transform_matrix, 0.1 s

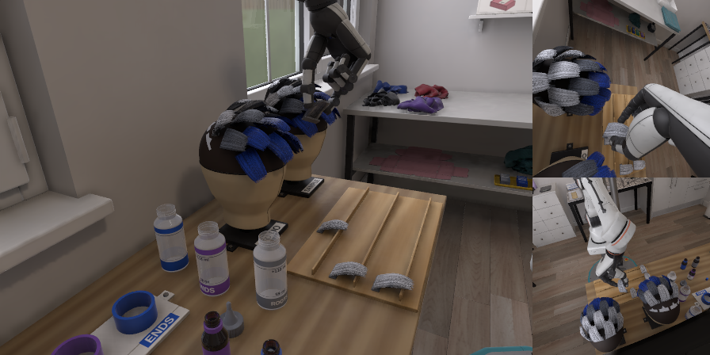R 622 162 275, 7 36 -93, -30 -88 -36, 18, tips 22 39 176, 22 93 178, 10 64 89, -14 61 80, -31 59 72. Base. Camera 132 814 449, 66 -64 -39, -71 -70 -4
matrix: 0.952 -0.297 0.067 0.622 -0.301 -0.882 0.362 0.162 -0.049 -0.365 -0.930 0.275; gripper: 0.018; thumb: 0.022 0.039 0.176; index: 0.022 0.093 0.178; middle: 0.010 0.064 0.089; ring: -0.014 0.061 0.080; little: -0.031 0.059 0.072
base: 0.000 0.000 0.000

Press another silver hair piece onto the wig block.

matrix: 0.953 -0.297 0.068 0.622 -0.300 -0.882 0.363 0.161 -0.048 -0.367 -0.929 0.275; gripper: 0.002; thumb: 0.023 0.052 0.173; index: 0.024 0.081 0.175; little: -0.030 0.059 0.073
base: 0.023 0.015 0.000
